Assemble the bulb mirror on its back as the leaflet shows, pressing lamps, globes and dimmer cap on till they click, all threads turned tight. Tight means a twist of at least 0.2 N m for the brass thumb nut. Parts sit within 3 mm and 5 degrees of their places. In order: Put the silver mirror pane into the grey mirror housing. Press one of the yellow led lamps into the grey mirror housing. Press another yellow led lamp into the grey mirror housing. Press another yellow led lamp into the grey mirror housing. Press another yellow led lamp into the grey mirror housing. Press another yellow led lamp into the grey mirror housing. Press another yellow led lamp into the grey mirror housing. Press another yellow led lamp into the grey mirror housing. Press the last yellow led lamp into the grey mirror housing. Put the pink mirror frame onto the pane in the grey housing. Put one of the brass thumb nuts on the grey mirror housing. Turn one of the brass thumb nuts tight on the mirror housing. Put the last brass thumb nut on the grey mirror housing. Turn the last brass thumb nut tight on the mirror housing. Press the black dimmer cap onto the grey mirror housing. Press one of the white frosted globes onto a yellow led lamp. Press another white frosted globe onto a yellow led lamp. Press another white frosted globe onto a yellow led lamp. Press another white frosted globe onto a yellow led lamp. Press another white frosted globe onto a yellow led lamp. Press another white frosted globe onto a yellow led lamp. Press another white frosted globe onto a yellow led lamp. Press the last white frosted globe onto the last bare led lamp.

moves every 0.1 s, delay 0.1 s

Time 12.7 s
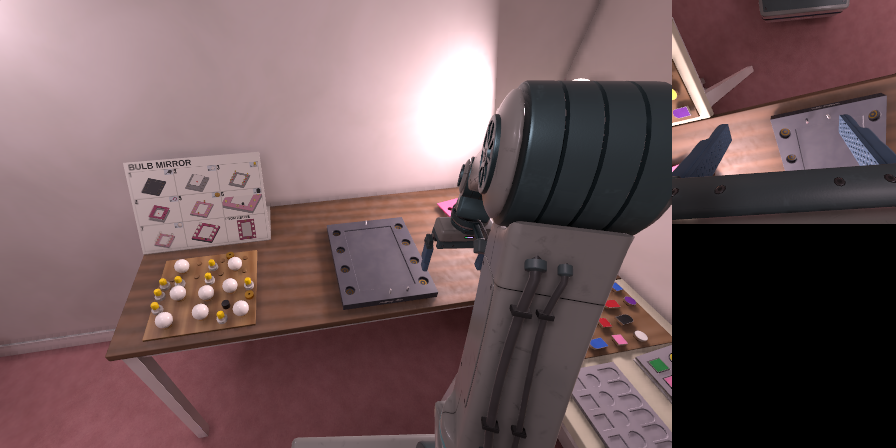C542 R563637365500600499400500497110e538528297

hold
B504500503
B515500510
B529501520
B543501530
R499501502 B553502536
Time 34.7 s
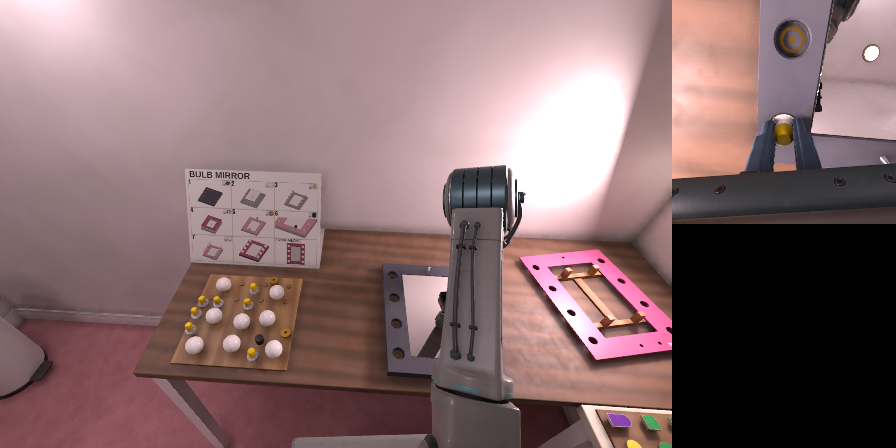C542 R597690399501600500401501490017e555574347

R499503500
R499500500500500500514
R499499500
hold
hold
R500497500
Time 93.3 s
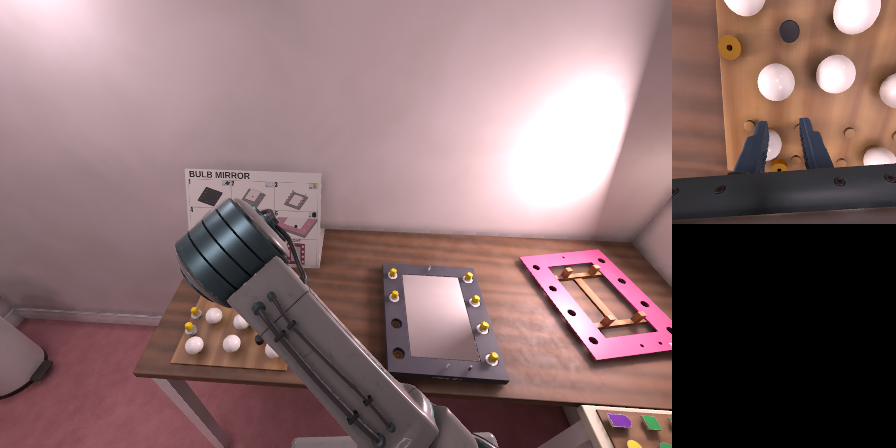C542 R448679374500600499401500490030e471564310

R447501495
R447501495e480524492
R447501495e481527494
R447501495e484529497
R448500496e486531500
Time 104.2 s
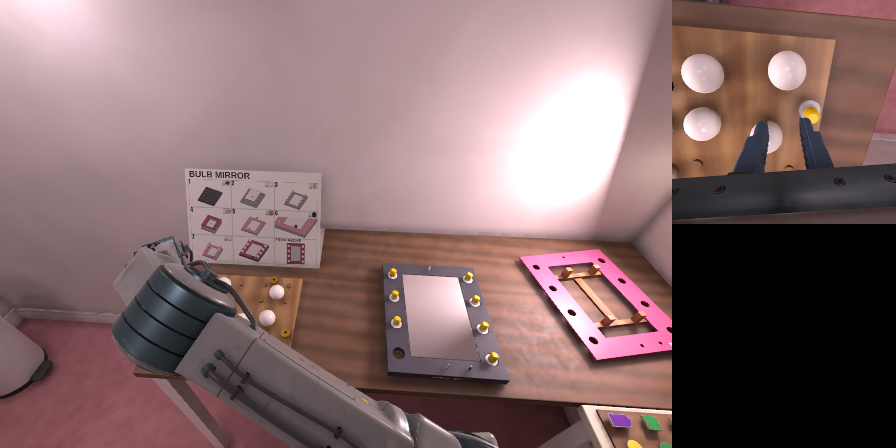C542 R409680358500600499401500490031e456577297

R489500500
hold
hold
hold
hold
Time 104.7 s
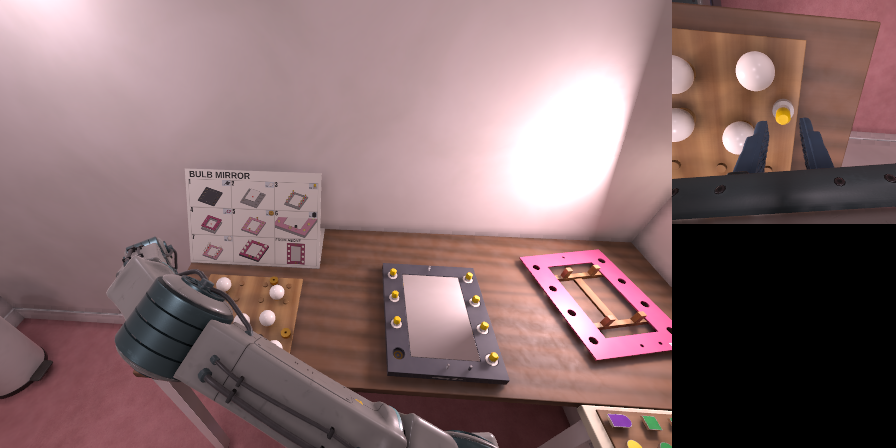C542 R403680358500600499401500490031e454582298

R501499501
hold
hold
R501500500
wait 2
R500514500
R500527500
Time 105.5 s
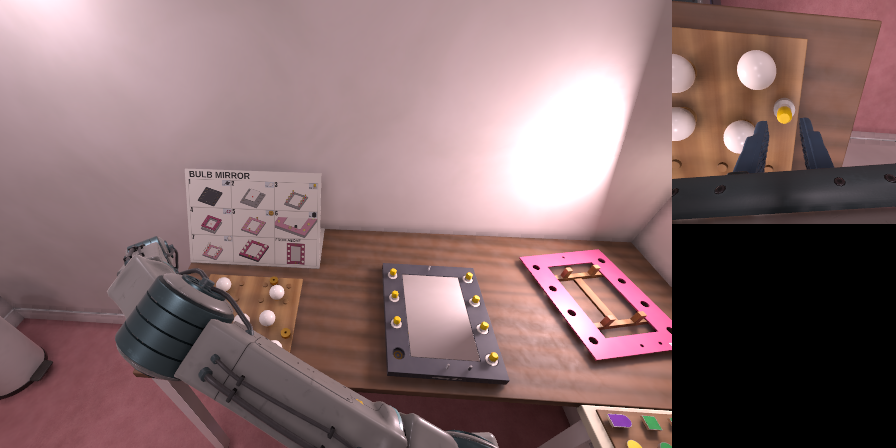C542 R403681359500600499401500490031e454582298

R500528500
R500518500
R501509500
R500504500
R500502500
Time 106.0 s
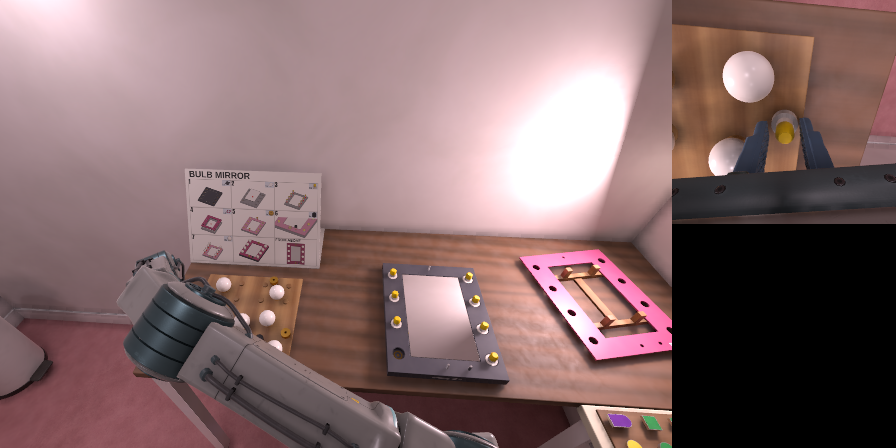C542 R404691359500600499401500490031e452588300

hold
R501500500500500500469
hold
hold
hold
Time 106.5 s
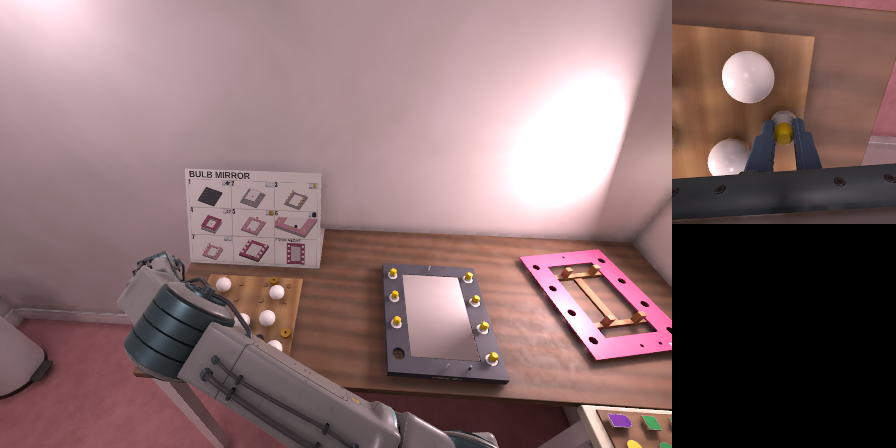C542 R404692359500600499401500490017e452589300

R500497500
R501482500
R504467499
R520469497
R539483495e512465489
R550493494
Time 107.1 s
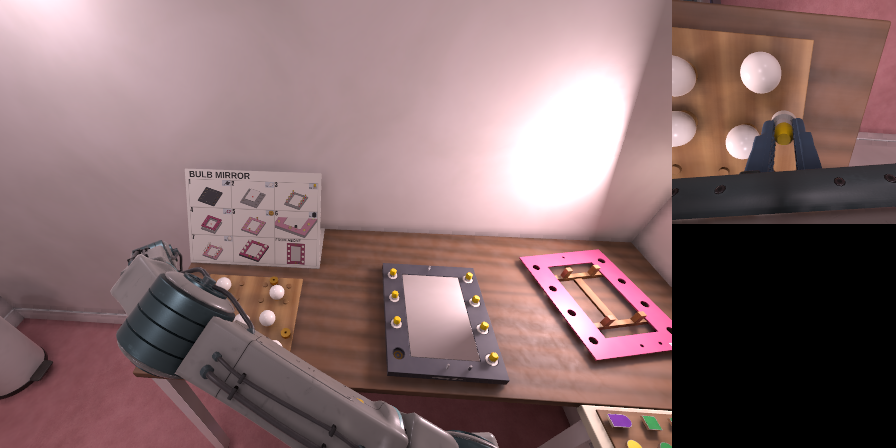C542 R407682358500600500401500489017e455580298

R552496494
R552498494
R553499493
R553498493
R552498493e519478501
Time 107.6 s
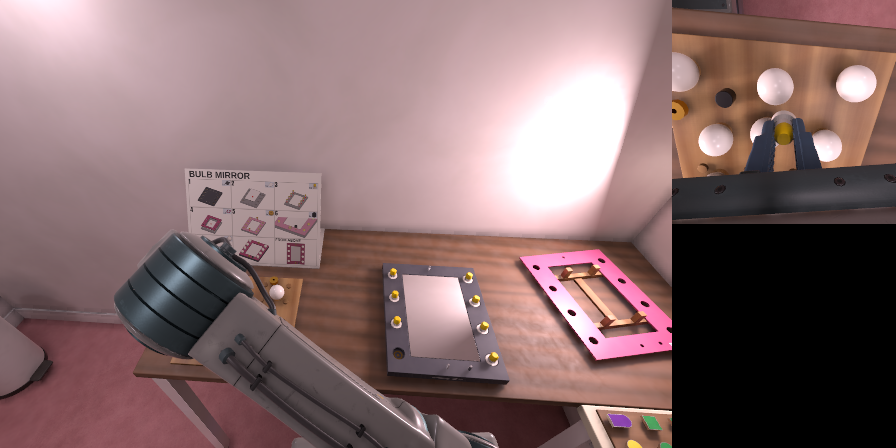C542 R431680355499600500401499489017e465562296

R552498494
R552499493
R553498494
R553498493
R552498493
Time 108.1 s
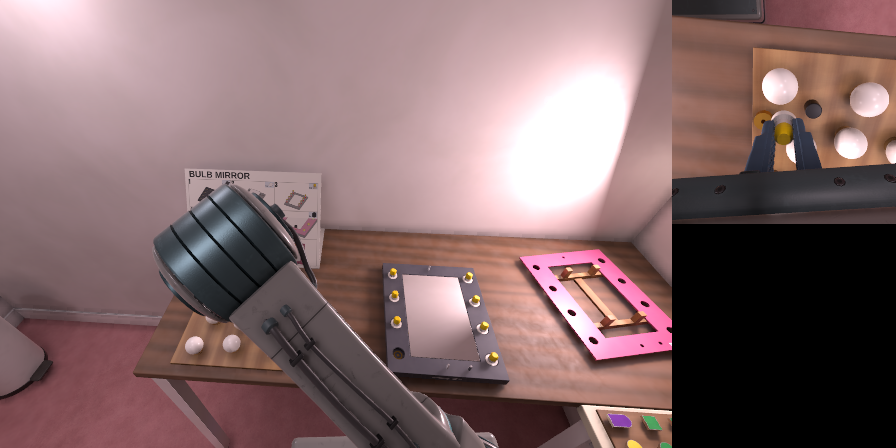C542 R459679351499600500401499489017e477550298

R552499493
R552499493e524488508
R552498493
R552498493
R553498494500500499500
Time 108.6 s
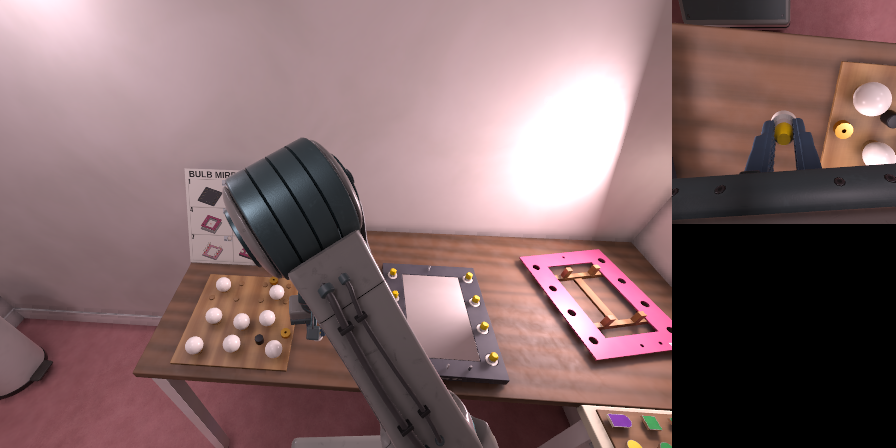C542 R487678347499600499401499489017e492542303

R553499494
R553499493
R553499493
R552498493
R552498493
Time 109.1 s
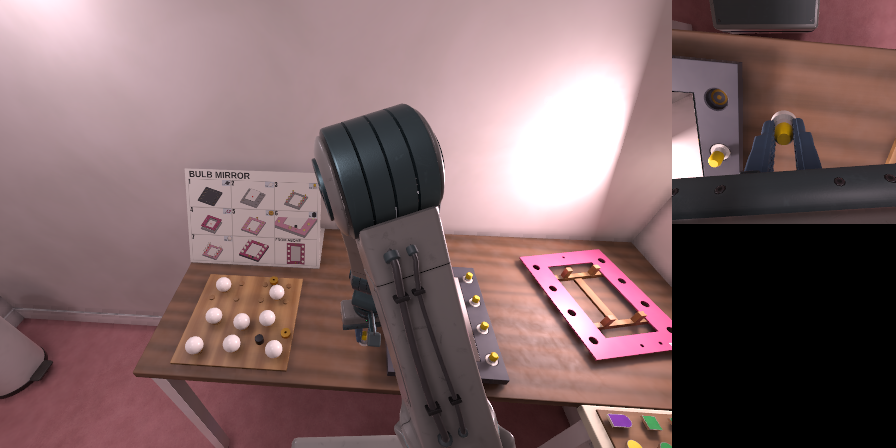C542 R519677344500600500401500489017e510537309

R549499494
R531499496
hold
R500500499
hold
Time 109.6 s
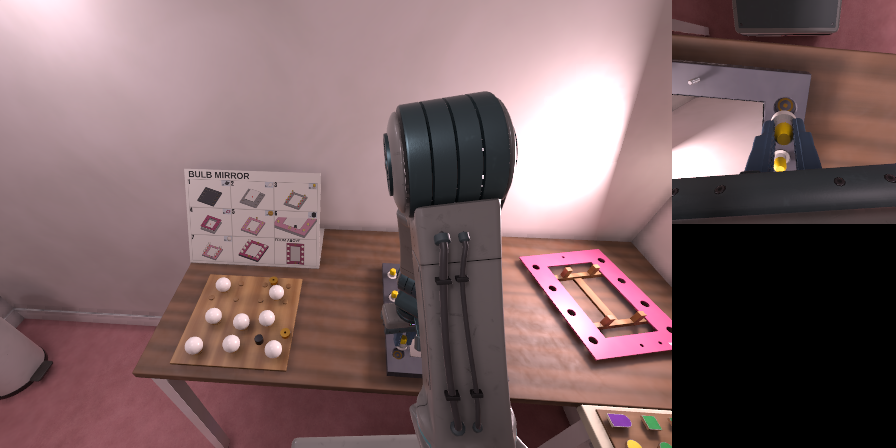C542 R537676341500600500401500489017e522536311

R500502500
R499513501
R499524501
R500524501
R500518500
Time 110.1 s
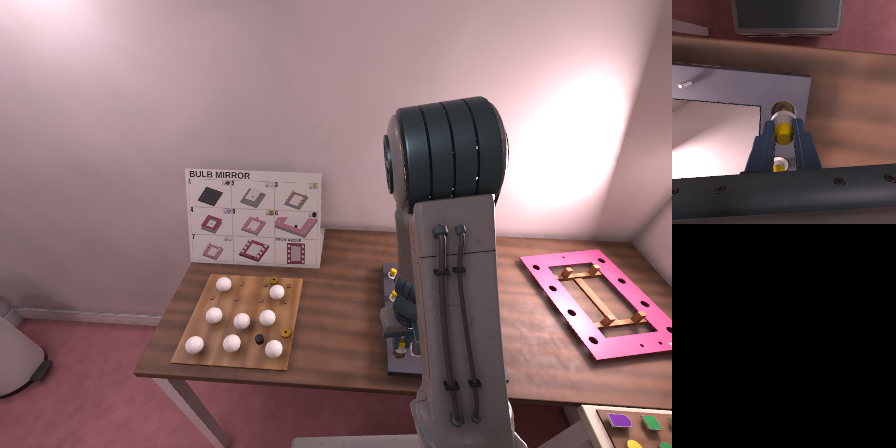C542 R537681341500600499401500489017e524539317

R499513500
R499512500
R500512500
R500512501
R500510501
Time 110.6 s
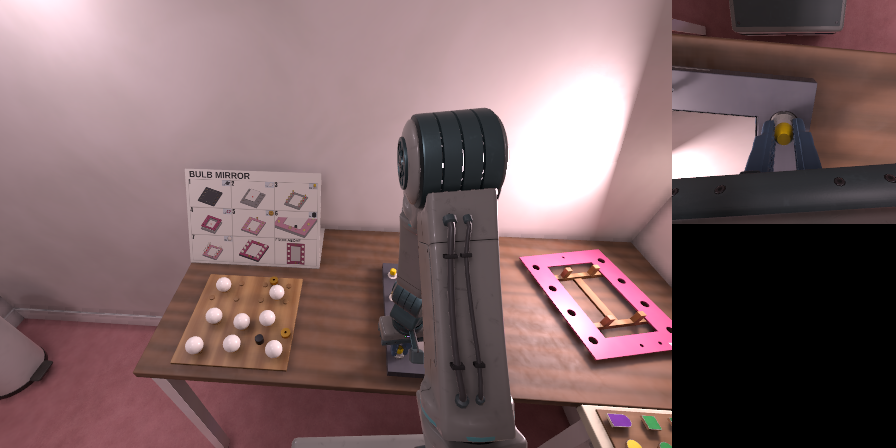C542 R537688341500600500401500489017e529544324

hold
hold
R500503500
R500500500500500499514
hold
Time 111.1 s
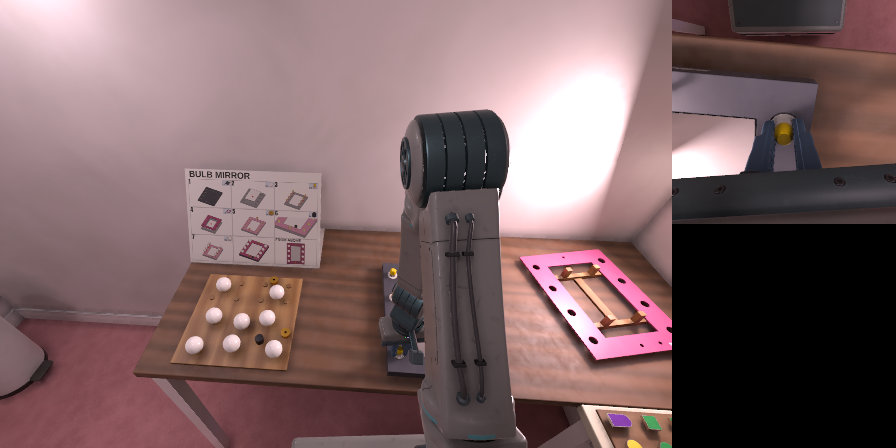C542 R537689341500600500401500489022e530544324

R500499500
hold
R500496500
R503482501e487489484
R510470503500500501505e483482473
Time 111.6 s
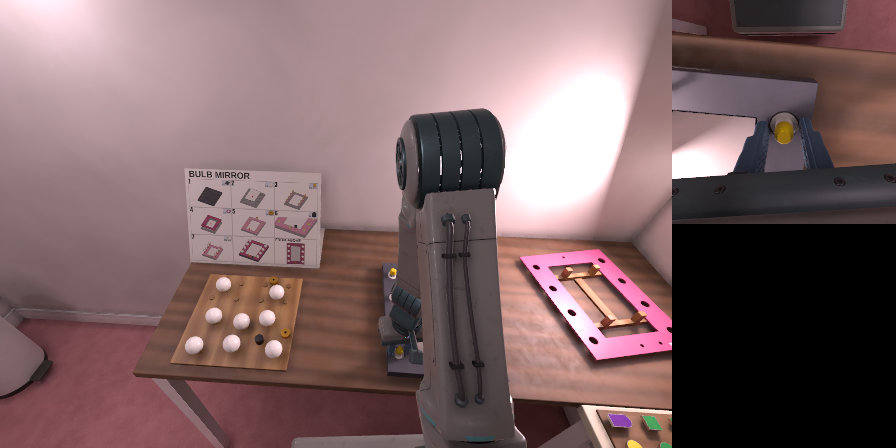C542 R537688341501600499401500489031e529544323

R527475508e498488483
R544489514500500500505e516499501
R552497517e525505510
R552498516500500499504
R552496515
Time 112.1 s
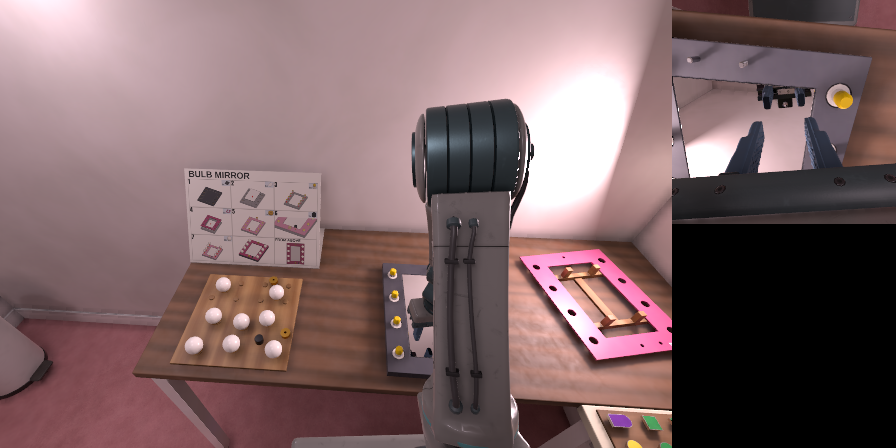C542 R556679347500600500401500489045e531540319

R552496516500499500504
R552497516
R552497516500500500505
R551497516
R551497517500500499504e521515513
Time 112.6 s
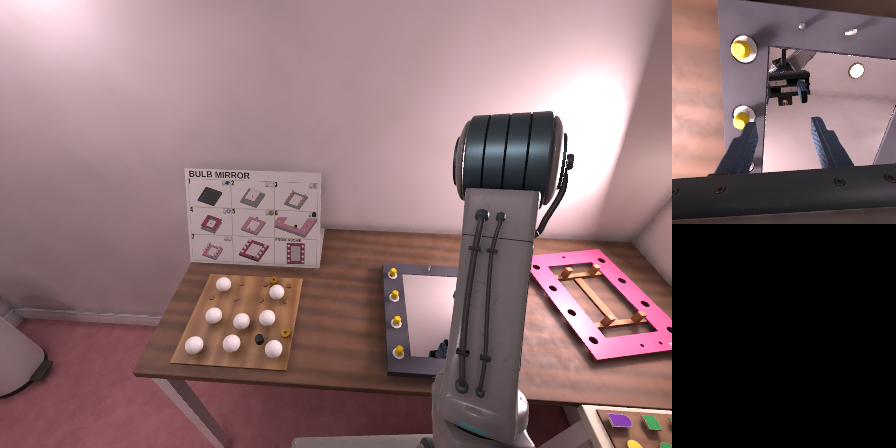C542 R584677356499600499401499489054e545544324

R552497517e521516513
R551497516500500500505e524517512
R552496515e526518510
R551496516501499500504
R551497517
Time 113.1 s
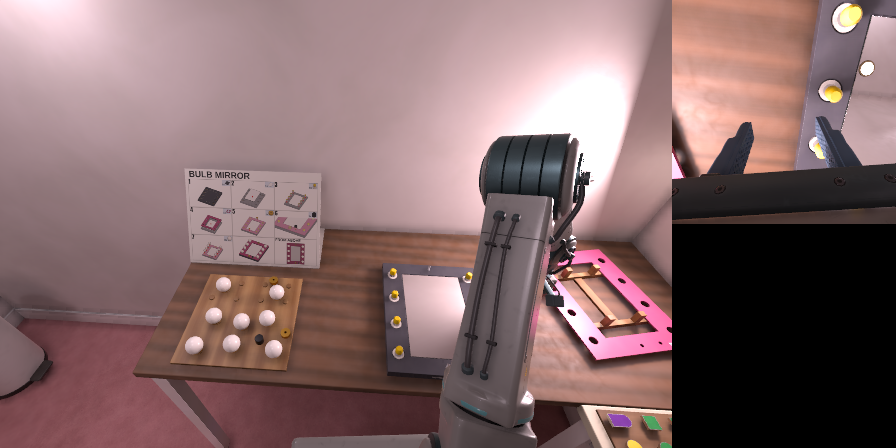C542 R612676365499600499401499489067e558553331

R551497516500500499504
R551497516
R551497516500500500505
R551497516
R551497517501499499504
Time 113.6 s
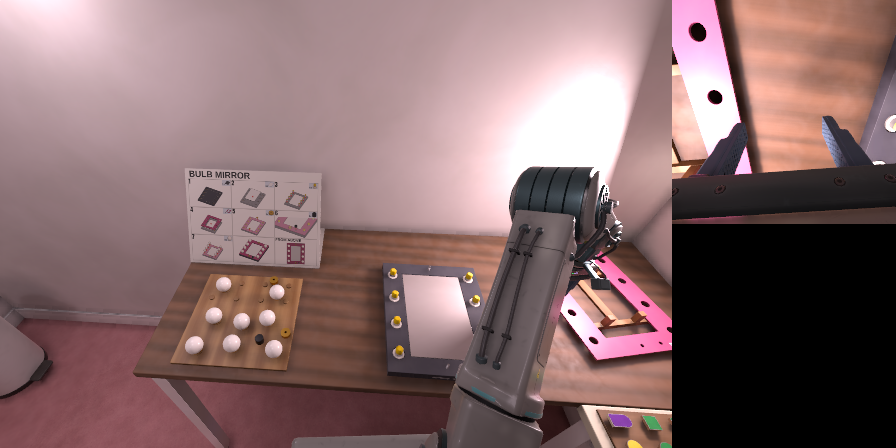C542 R640674373499600499401499488076e574567334

R551497517501499499500
R548497515
R531498509
R510499504
hold
